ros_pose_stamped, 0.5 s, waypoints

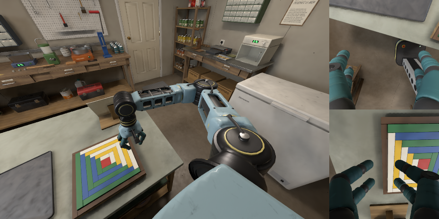R 403 -166 162, 2 5 -100, 27 96 6, 35, tips 19 -26 131, 19 26 131, -19 26 131, -19 -25 131. L 393 412 303, 0 0 -100, 0 -100 0, 112, tips 19 66 131, 19 -66 131, -19 -66 131, -19 66 131. Base. Head -47 42. Camera 110 -61 612, 50 -55 -67, -73 -68 0
right_pose: {position: {x: 0.4025, y: -0.1659, z: 0.1622}, orientation: {x: 0.137, y: 0.990, z: 0.028, w: 0.006}}
right_gripper: {position: 0.0351}
right_thumb: {thumb_x: 0.0188, thumb_y: -0.0255, thumb_z: 0.1313}
right_index: {index_x: 0.0186, index_y: 0.0258, index_z: 0.1308}
right_middle: {middle_x: -0.0186, middle_y: 0.0259, middle_z: 0.1306}
right_ring: {ring_x: -0.0186, ring_y: -0.0253, ring_z: 0.1306}
left_pose: {position: {x: 0.3930, y: 0.4117, z: 0.3030}, orientation: {x: 1.000, y: 0.000, z: -0.001, w: 0.001}}
left_gripper: {position: 0.1117}
left_thumb: {thumb_x: 0.0186, thumb_y: 0.0661, thumb_z: 0.1310}
left_index: {index_x: 0.0186, index_y: -0.0661, index_z: 0.1310}
left_middle: {middle_x: -0.0186, middle_y: -0.0661, middle_z: 0.1310}
left_ring: {ring_x: -0.0186, ring_y: 0.0661, ring_z: 0.1310}
base: {forward: 0.0000, left: 0.0000, turn_left: 0.000}
head: {pan: -0.825, tilt: 0.733}

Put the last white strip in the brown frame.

right_pose: {position: {x: 0.3797, y: -0.1707, z: 0.1862}, orientation: {x: 0.137, y: 0.991, z: -0.001, w: 0.000}}
right_gripper: {position: 0.0355}
right_index: {index_x: 0.0186, index_y: 0.0258, index_z: 0.1307}
right_ring: {ring_x: -0.0186, ring_y: -0.0255, ring_z: 0.1305}
left_pose: {position: {x: 0.3933, y: 0.4123, z: 0.3027}, orientation: {x: 1.000, y: 0.000, z: -0.001, w: 0.001}}
base: {forward: -0.0003, left: -0.0007, turn_left: -0.001}
head: {pan: -0.810, tilt: 0.735}
